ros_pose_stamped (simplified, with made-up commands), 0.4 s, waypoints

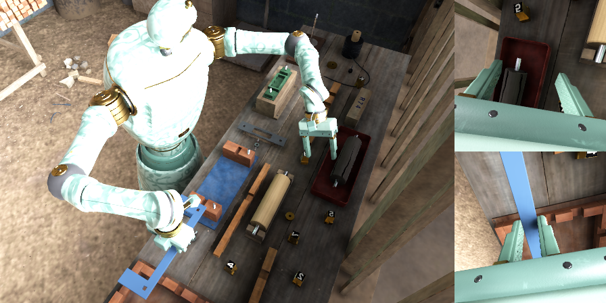R 573 -385 977, 0 -1 -100, 97 23 0, 21. L 687 153 954, 49 -23 -84, -87 -22 -45, 77. Base. Camera 898 -533 1833, -41 44 -80, 74 68 0
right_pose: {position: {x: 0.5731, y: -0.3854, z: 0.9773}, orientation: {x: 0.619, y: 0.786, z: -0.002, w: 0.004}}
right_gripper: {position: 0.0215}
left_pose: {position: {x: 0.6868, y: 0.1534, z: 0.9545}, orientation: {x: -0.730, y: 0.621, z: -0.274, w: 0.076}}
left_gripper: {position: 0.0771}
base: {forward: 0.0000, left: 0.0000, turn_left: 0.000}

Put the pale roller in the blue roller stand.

right_pose: {position: {x: 0.5730, y: -0.3855, z: 0.9781}, orientation: {x: 0.619, y: 0.786, z: -0.002, w: 0.003}}
right_gripper: {position: 0.0001}
left_pose: {position: {x: 0.6465, y: -0.0043, z: 0.9446}, orientation: {x: -0.721, y: 0.619, z: -0.294, w: 0.105}}
